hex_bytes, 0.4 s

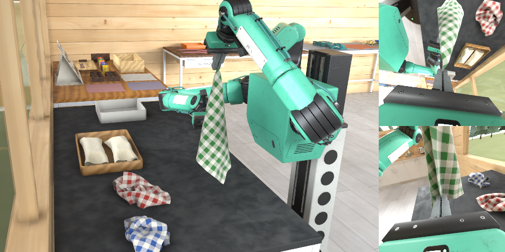R 97 472 1256, 18 26 -95, -98 0 -19, 2. L 90 220 1216, -18 82 55, -95 0 -32, 2. Base. Camera 649, 1 33 94, 100 -2 0

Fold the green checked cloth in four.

7FB7FF7E17FF7E17FBFFF7FD7FC808800800800FFF800800800
